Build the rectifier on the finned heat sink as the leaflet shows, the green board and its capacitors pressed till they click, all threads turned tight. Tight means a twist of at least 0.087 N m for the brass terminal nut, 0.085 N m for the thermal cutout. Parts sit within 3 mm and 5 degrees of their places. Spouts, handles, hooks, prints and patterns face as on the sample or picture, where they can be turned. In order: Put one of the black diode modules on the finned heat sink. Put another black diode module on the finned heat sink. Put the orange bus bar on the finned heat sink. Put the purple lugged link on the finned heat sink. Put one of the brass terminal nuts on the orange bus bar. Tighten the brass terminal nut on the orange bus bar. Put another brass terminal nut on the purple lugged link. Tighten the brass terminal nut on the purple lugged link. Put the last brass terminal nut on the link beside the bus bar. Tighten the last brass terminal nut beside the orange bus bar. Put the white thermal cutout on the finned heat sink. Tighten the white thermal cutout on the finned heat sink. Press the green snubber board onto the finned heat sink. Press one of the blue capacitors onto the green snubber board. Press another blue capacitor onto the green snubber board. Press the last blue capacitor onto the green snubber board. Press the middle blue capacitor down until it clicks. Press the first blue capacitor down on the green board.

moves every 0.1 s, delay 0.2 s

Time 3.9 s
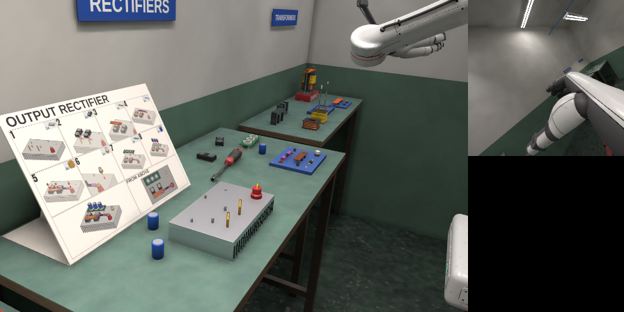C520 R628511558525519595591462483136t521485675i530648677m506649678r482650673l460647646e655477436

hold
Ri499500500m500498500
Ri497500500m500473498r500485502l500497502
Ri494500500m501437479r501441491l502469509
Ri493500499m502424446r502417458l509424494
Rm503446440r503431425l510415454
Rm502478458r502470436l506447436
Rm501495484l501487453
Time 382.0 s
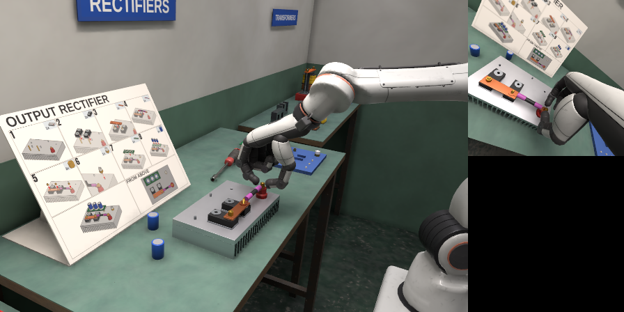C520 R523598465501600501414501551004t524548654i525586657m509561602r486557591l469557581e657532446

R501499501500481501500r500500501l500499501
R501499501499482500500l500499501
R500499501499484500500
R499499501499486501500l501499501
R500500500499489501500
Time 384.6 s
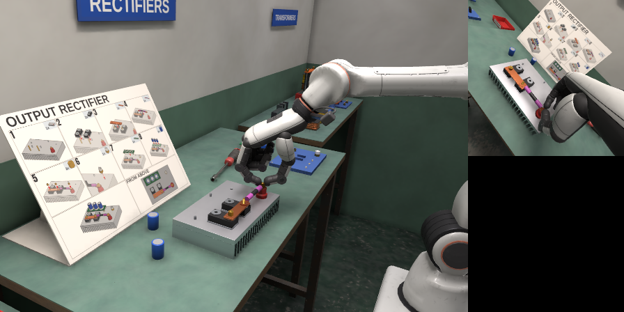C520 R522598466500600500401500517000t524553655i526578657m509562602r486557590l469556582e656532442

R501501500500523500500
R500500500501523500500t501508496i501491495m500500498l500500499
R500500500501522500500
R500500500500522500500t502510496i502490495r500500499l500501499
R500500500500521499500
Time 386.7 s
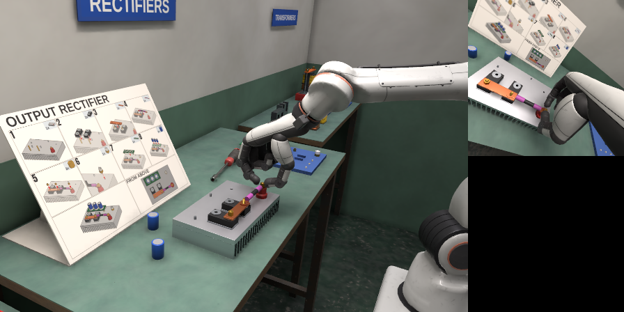C520 R522598465501600500416501554003t524548655i525584658m509562598r486558588l469556579e656532446

R500500501500481500500m500500503r500500503l501500502
R500499501499483501500m500500503r500500503l501500502
R500499500499486501500m499500503r500500503l500500502
R500499500500489501500m499500503
R500500501500493500500l501499502
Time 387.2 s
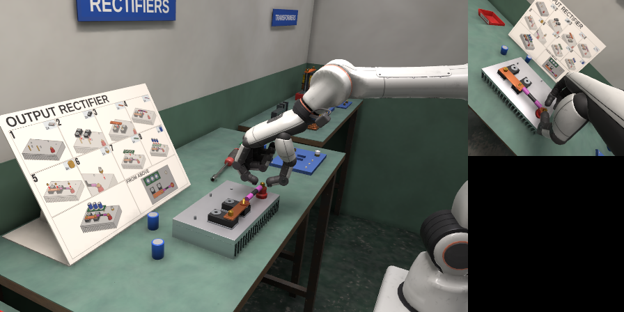C520 R522598466500600500402500520005t524547655i525586657m509561602r486558592l470556583e657532443

R501500501499496500500m500501502
hold
hold
hold
hold
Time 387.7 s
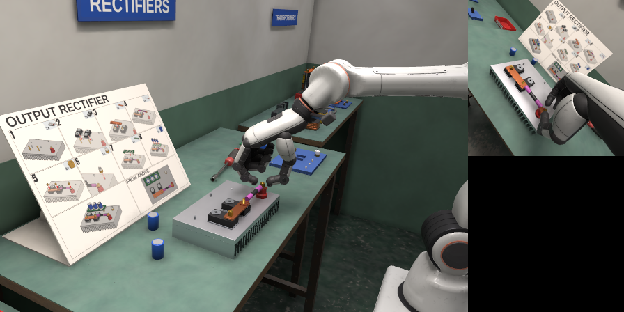C520 R522598466500600500401500511006t524547655i525587657m509562605r486557594l470555585e656532442

R501500499500503500500
R502501499500507500500
R502501499500511500500
R501500500500514500500
R501499500500517500500
R501499500500520500500
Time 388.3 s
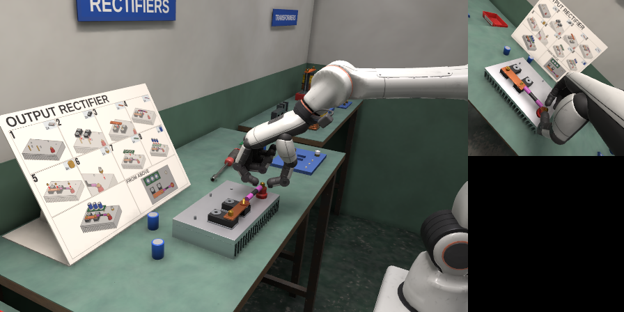C520 R523599465500600499403500523006t524547655i525587657m509562605r486557594l470555585e657532442

R500499501501520500500
R500499501501519500500
R500499500500515500500
R500499500500511500500t500503500i500497500
R500500500501506499500t501505500i501495500
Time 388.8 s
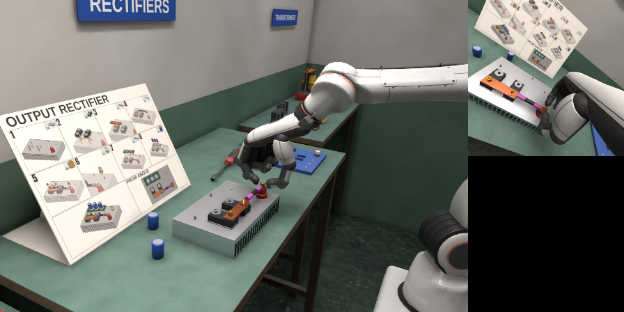C520 R523598465500600500417500555006t524547655i525587657m509562605r486557594l470555585e657532446

Ri501494500
Rt500504500i501494500
R501500501500500500500t500503500i501494500
Rt500503500i500499500
Rt500499500
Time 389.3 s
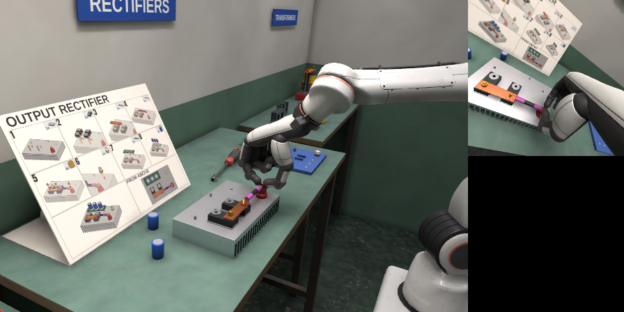C520 R523598465500600500421500561000t525553655i526580658m509562605r486557594l470555585e656532447

Rt501505497i501492496m500500498r500500498l500501498
R501500500500501500500t500502498i500494497m500500497r500500497l500501497
R501500500499507500500t500503499m500500496r500500497
R501499500499514500500t500503498i501494497r500500497l500500498
R501500500500518500500t500504498m500500498
R501500500500518500500i501493497m500500498l501500498
R501500500500518500500t501506498r500501498
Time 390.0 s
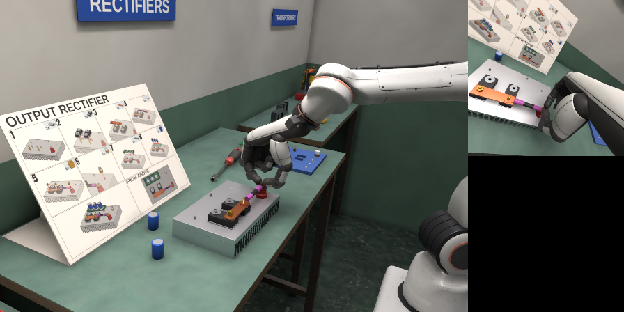C520 R523598465500600499428501569000t524554655i526579657m509562602r486557591l470556582e654531447

R501500500500518500500t501506497i501492496m500500498
R501500499500518499500t501507497
R501500499500516499500t501507496i502491495l500501499
R501501499500510500500
Rt502508496i502490494m500500499r500500499
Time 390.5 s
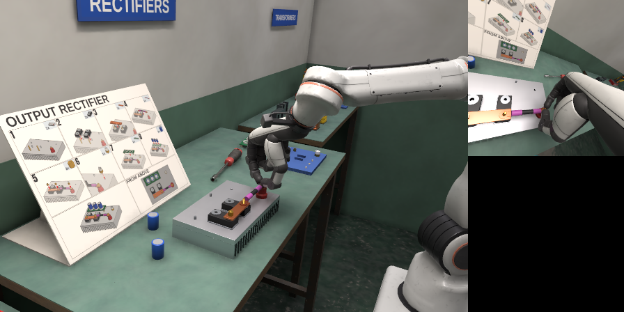C520 R523598465500600500456500590000t524554654i526579657m509562599r486558588l470556580e646530448

hold
R501500499500500499500t503509496i502489494m500500498r500500498l500500499
hold
Rt502510495i502488493
R501501499500499500500t502508497i502490495
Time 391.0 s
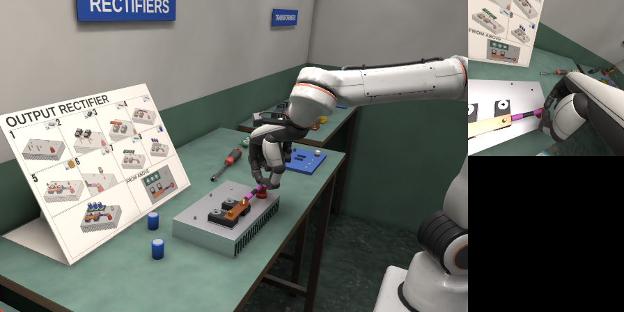C520 R523598465500600500464500593000t524554654i526579657m509563598r486558587l470557579e643529448

R501501499500497500500t501503499i501497499
R501501499500494500500t500499500i500501500r500500501
R500501500500492500500t500498500
R500501500500489500500t500497500i500502500
R501500500500480500500t500496500i500503500
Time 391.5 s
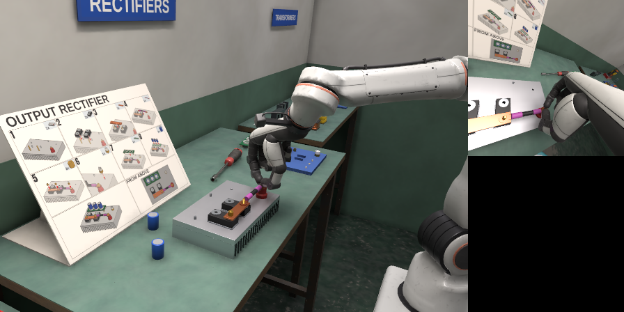C520 R523598465500600500459500591000t524554654i526580657m509562597r486558587l469557578e644529448

R501499501500472500500t500494500i499506499m500500502r500500501l500500501
R501498501500468500500i498506499m500500505r500500503l500500502
R501499501500468501500t501498501i499503500m500499506r500499504l500500502
R501499501500470501500m500500503r500499504l500500502
R500498501500473501500i500499500m500500503l500500502
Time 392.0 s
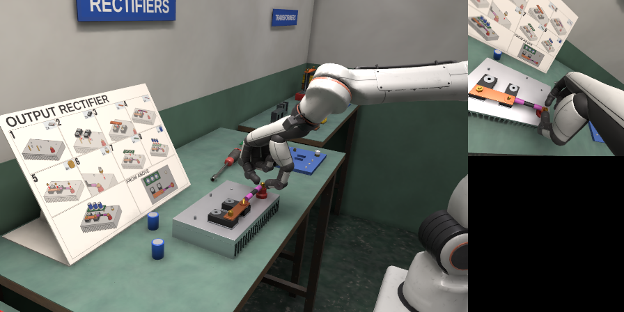C520 R523599465502600500423501564006t524547654i525587657m509562600r486558589l469557580e653531447

R499498501500476501500m500500503r499500503l500500502
R500499501499478501500l501500502
R501499501499481501500i500499500
R500499501499485501500l501499501
R500499501499488501500l500499501
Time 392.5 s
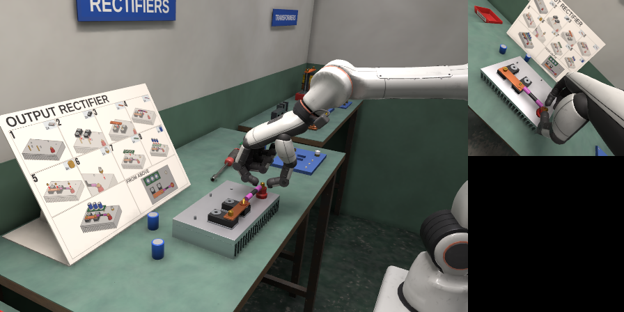C520 R523598465501600500403501523005t525548655i525587657m509561605r486557594l469557583e657532443

R500499501500492501500
R501499500500496501500l501499501
hold
hold
R500500501
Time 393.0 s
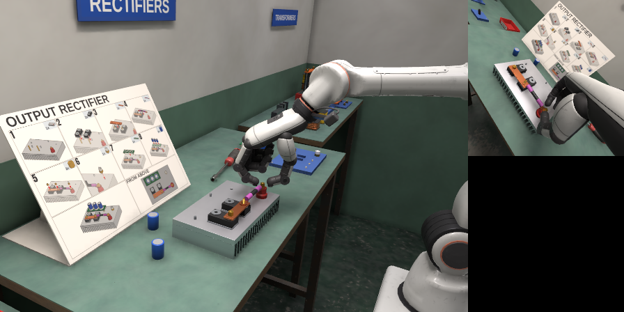C520 R522598465500600500400500506005t525548655i525586657m509561605r486557594l470556584e656532441

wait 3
R500500501500504500500
R499500501500507500500t500503500i501496500
R499500501500505500500t500505500i501494500
hold
Rt500504500i501494500
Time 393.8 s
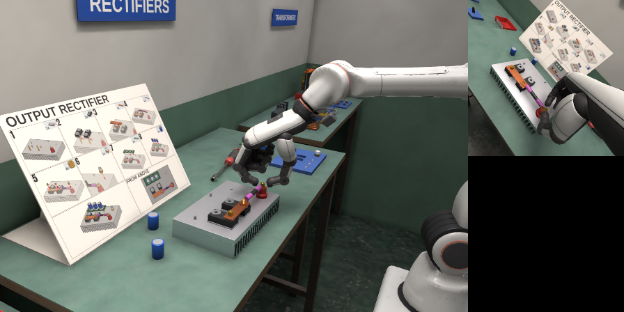C520 R522598466500600500401500512004t525548655i525585657m509561605r486557594l470555584e656532442

Rt500498500i501494500
Ri500494499
Rt500504497i500496497r500500499
Rt500505498m500500498r500500498l500500498
R501500500500502500500t500505498i501496497m500500497r500501497
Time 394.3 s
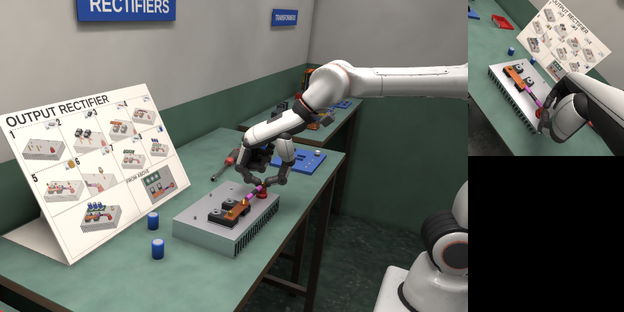C520 R522598466500600500401500513000t525550655i526577658m509562605r486557594l470555584e656532442

R501500500500509500500i501496498r500501497l500501498
R501500500500517500500
R501500500500522500500t501505499i501495498m500500498r500500498l501500499
R501500500500523500500
R501500500500522500500i501493497m500500498r500500498l501500498
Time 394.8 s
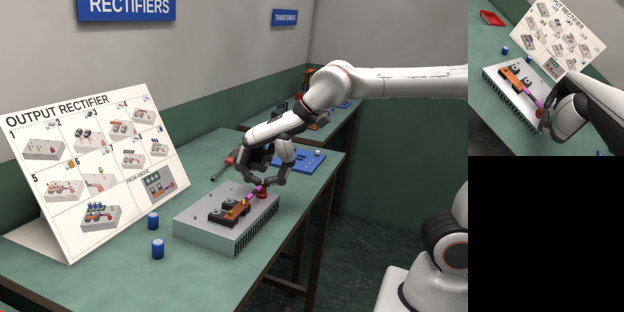C520 R522598466500600500403500526000t524552654i526578657m509562602r486558591l469556582e657532443

R500500500500523500500t501506498i501493496
R500500500500523500500
R500500500501522500500t501508497i501491495m499500499r500501499
R500500499501522499500
R500500499500520499500t502509496m500500498r500501498l500501499
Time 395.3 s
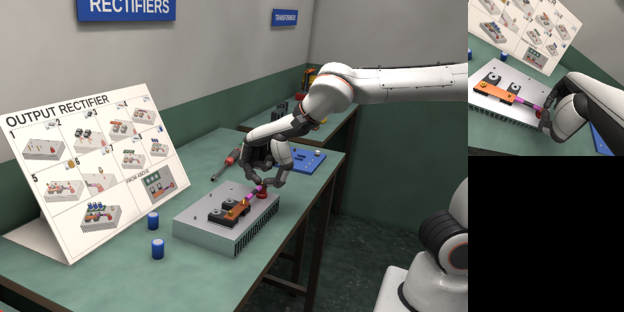C520 R522598466499600499423500564000t524552655i526578657m509562600r486557589l470556580e655531447

R500500499500513499500i502490494
hold
Rt502511495i502488493m500500499r500500499l500500499
hold
hold
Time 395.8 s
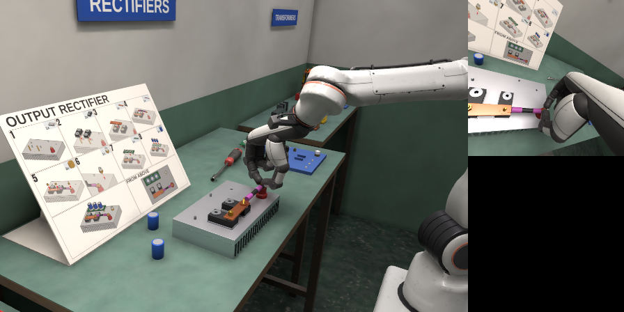C520 R522598466500600500444500583000t524553655i526578657m509562598r486559587l470557579e649530448

R500500500500497500500t501506497i501493496
R500500500500494500500t501500500i500499500
R500500500500492500500t500499500i500501500
R500500500500490500500t500498500i500502500
R500500500500485500500t500497500i500503500
